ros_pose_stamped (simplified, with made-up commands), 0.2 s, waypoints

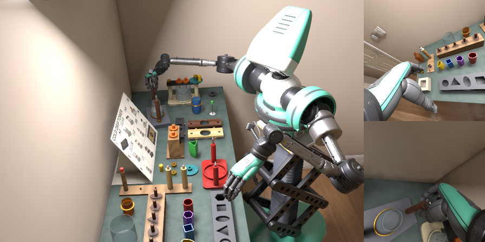R 398 -717 162, 0 0 -100, 47 -88 0, 19, tips 15 30 125, 24 63 126, 7 65 126, -10 40 66, -21 39 59. L 471 371 309, 0 0 -100, -100 0 0, 96, tips 15 12 123, 21 -106 124, 4 -106 125, -12 -107 122, -28 -104 102. Base. Camera 991 1209 1226, -31 -78 -54, -91 41 -8
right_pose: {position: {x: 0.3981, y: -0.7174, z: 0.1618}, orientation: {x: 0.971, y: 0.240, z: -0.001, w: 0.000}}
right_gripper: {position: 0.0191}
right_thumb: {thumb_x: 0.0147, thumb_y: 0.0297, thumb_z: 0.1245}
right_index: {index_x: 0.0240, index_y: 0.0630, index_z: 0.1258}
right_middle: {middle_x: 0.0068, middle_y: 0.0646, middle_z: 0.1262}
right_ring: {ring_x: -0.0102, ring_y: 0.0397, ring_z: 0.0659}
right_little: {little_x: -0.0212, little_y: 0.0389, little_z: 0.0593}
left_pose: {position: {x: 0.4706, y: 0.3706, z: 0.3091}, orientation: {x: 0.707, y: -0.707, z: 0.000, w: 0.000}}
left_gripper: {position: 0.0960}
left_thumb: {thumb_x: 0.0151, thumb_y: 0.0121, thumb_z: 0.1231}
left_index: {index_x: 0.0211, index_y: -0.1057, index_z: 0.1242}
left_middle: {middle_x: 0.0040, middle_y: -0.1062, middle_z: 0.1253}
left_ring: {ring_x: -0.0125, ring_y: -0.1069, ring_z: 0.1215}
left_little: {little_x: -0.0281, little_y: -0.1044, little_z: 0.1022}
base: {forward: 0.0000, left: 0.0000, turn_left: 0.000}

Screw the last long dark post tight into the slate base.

right_pose: {position: {x: 0.3981, y: -0.7171, z: 0.1612}, orientation: {x: 0.970, y: 0.242, z: -0.003, w: 0.001}}
right_gripper: {position: 0.0036}
right_thumb: {thumb_x: 0.0167, thumb_y: 0.0457, thumb_z: 0.1185}
right_index: {index_x: 0.0230, index_y: 0.0570, index_z: 0.1228}
right_middle: {middle_x: 0.0058, middle_y: 0.0576, middle_z: 0.1222}
right_ring: {ring_x: -0.0102, ring_y: 0.0407, ring_z: 0.0639}
right_little: {little_x: -0.0212, little_y: 0.0389, little_z: 0.0573}
left_pose: {position: {x: 0.4709, y: 0.3709, z: 0.3088}, orientation: {x: 0.707, y: -0.707, z: 0.000, w: 0.000}}
base: {forward: 0.0000, left: 0.0001, turn_left: 0.000}
